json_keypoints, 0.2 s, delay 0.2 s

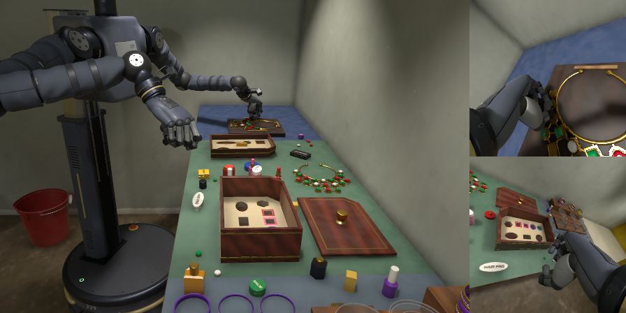R 477 -365 982, 5 -2 -100, 96 -26 5, 16, tips 17 25 106, 17 68 108, 6 44 74, -10 40 66, -21 39 60. L 463 520 810, 2 5 -100, -42 -91 -6, 0, tips 17 -40 106, 20 -52 107, 7 -43 74, -10 -40 66, -21 -39 60. Base. Camera 807 -1054 1290, -25 89 -39, 96 28 2
{"right": {"points": [471.0, -363.4, 1102.3, 460.1, -360.6, 981.5, 494.3, -370.0, 983.4], "thumb": [17.0, 25.4, 106.4], "index": [17.2, 68.3, 107.6], "middle": [6.4, 43.6, 74.0], "ring": [-9.6, 40.1, 66.4], "little": [-21.2, 38.6, 59.5]}, "left": {"points": [460.6, 513.7, 930.2, 459.2, 511.1, 809.8, 467.6, 529.2, 810.9], "thumb": [17.1, -40.4, 105.6], "index": [19.6, -51.6, 107.2], "middle": [6.6, -43.4, 74.1], "ring": [-9.7, -40.2, 65.9], "little": [-21.4, -39.4, 59.6]}, "base": [0.0, 0.0, 0.000]}

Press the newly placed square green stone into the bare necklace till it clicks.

{"right": {"points": [472.4, -361.6, 1102.2, 461.2, -359.0, 981.5, 495.6, -368.4, 983.3], "thumb": [16.9, 25.3, 106.4], "index": [17.3, 67.9, 107.4], "middle": [6.4, 43.2, 73.6], "ring": [-9.6, 40.1, 66.5], "little": [-21.0, 39.1, 59.2]}, "left": {"points": [460.7, 514.4, 916.6, 458.0, 511.0, 796.2, 466.6, 529.6, 797.2], "thumb": [19.0, -49.4, 100.2], "index": [21.5, -41.5, 101.7], "middle": [6.6, -43.4, 70.0], "ring": [-9.7, -40.2, 62.9], "little": [-20.5, -39.5, 56.1]}}
